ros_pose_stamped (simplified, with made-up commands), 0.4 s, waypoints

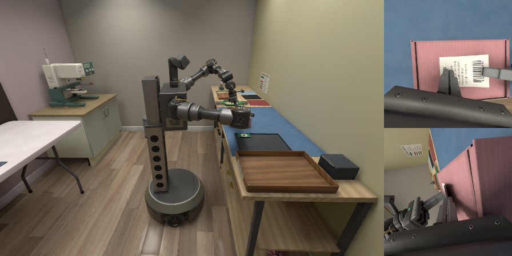R 565 40 104, 22 91 -34, -3 -34 -94, 0. L 570 131 103, 32 -12 -94, -35 -94 1, 2. Base. Camera 100 -1305 615, 5 90 -42, 100 -6 -2
right_pose: {position: {x: 0.5649, y: 0.0397, z: 0.1041}, orientation: {x: -0.815, y: 0.078, z: -0.084, w: 0.568}}
right_gripper: {position: 0.0000}
left_pose: {position: {x: 0.5703, y: 0.1308, z: 0.1031}, orientation: {x: 0.970, y: -0.173, z: 0.170, w: 0.033}}
left_gripper: {position: 0.0017}
base: {forward: 0.0000, left: 0.0000, turn_left: 0.000}

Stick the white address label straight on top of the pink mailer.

right_pose: {position: {x: 0.5652, y: 0.0401, z: 0.1039}, orientation: {x: -0.814, y: 0.083, z: -0.088, w: 0.568}}
right_gripper: {position: 0.0100}
left_pose: {position: {x: 0.5707, y: 0.1303, z: 0.0950}, orientation: {x: 0.970, y: -0.168, z: 0.174, w: 0.034}}
left_gripper: {position: 0.0058}
